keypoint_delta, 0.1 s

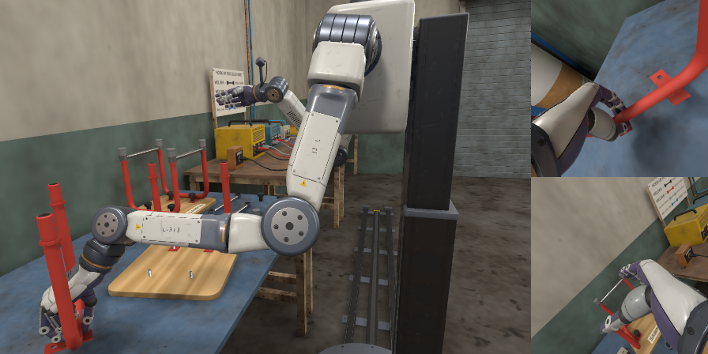R -170 11 1228, -96 25 -15, -18 -11 98, 96, tips 15 -12 123, 21 106 124, 4 106 125, -13 107 122, -28 104 102. L -382 419 525, 0 100 1, 88 0 48, 16, tips 15 -31 125, 24 -62 126, 6 -62 125, -10 -42 56, -22 -42 51. Base. Camera 1201, -1 25 97, 100 4 0

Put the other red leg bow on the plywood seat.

R501500500 L501495505489500493513500512t502476491i498512496m499511495r500500501l500500500
